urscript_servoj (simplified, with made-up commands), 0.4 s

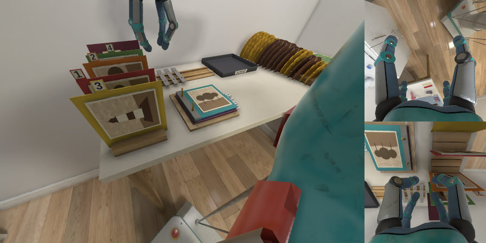R joints 59 58 -48 115 83 -100 41, 416 -248 168, 2 2 -100, 92 40 2, 39, tips 0 -26 123, 27 0 123, 0 26 123, -26 0 123. L joints 81 105 -58 110 -67 103 -62, 344 467 347, 0 1 -100, 0 -100 -1, 126, tips 0 73 123, 73 0 123, 0 -73 123, -73 0 123. Torso joints 475. Base. Head -45 46. Camera 133 -57 247, 49 -49 -72, -71 -71 0
right: servoj([1.0328, 1.0208, -0.8306, 2.0067, 1.4522, -1.7521, 0.7105])
right: rq_move(177)
right: set_thumb([0.000, -0.026, 0.123])
right: set_index([0.027, 0.000, 0.123])
right: set_middle([0.000, 0.026, 0.123])
right: set_ring([-0.026, 0.000, 0.123])
left: servoj([1.4054, 1.8295, -1.0185, 1.9129, -1.1733, 1.7973, -1.0826])
left: rq_move(0)
left: set_thumb([0.000, 0.073, 0.123])
left: set_index([0.073, 0.000, 0.123])
left: set_middle([0.000, -0.073, 0.123])
left: set_ring([-0.073, 0.000, 0.123])
set_torso([0.475])
set_base([0.000, 0.000, 0.0000])
set_head([-0.7863, 0.8015])

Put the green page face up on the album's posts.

right: servoj([1.2695, 0.8296, -0.9313, 1.5936, 1.4457, -1.7634, 0.5743])
right: rq_move(176)
right: set_index([0.026, 0.000, 0.123])
right: set_middle([0.000, 0.027, 0.123])
right: set_ring([-0.025, 0.000, 0.123])
left: servoj([1.4059, 1.8288, -1.0182, 1.9121, -1.1729, 1.7986, -1.0823])
set_base([0.000, 0.000, 0.0001])
set_head([-0.7842, 0.8009])
